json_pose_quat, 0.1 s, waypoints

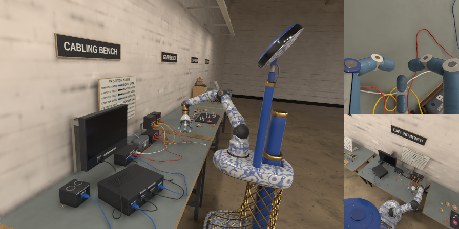R 490 -76 142, -19 55 -81, 72 64 26, 24, tips 0 -20 133, 17 10 133, -18 10 133. Base. Camera 97 1527 702, 30 -92 -24, -95 -32 6
{"arm": {"position": [0.490, -0.076, 0.142], "rotation": [0.202, -0.358, -0.883, -0.228], "gripper": 0.024, "thumb": [0.000, -0.020, 0.133], "index": [0.017, 0.010, 0.133], "middle": [-0.018, 0.010, 0.133]}, "base": [0.000, 0.000, 0.000]}

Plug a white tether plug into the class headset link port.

{"arm": {"position": [0.464, -0.118, 0.135], "rotation": [0.224, -0.251, -0.920, -0.203], "thumb": [0.000, -0.021, 0.132], "index": [0.018, 0.011, 0.133], "middle": [-0.017, 0.010, 0.133]}}
